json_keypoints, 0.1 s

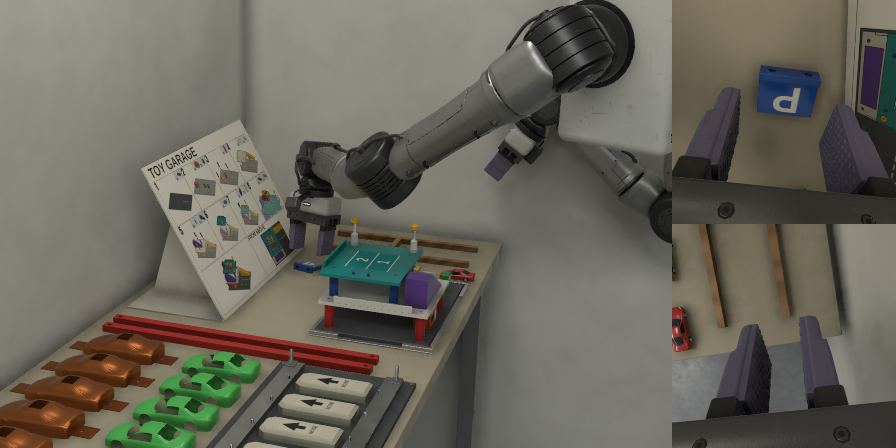R 387 -200 182, 54 19 -82, 34 -94 0, 23. L 609 127 49, -1 17 -99, 100 6 0, 56. Base. Camera -621 1586 724, 59 -74 -31, -78 -63 2
{"right": {"points": [322.0, -223.0, 280.5, 379.2, -179.6, 182.0, 394.0, -220.3, 182.1]}, "left": {"points": [610.6, 107.2, 167.0, 646.8, 129.3, 48.5, 570.8, 124.9, 48.8]}, "base": [0.0, 0.0, 0.000]}

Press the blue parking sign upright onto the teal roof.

{"right": {"points": [322.0, -222.8, 280.4, 379.3, -179.3, 181.9, 394.0, -220.0, 182.0]}, "left": {"points": [613.7, 106.6, 161.8, 649.5, 131.3, 43.7, 573.9, 122.9, 43.6]}}
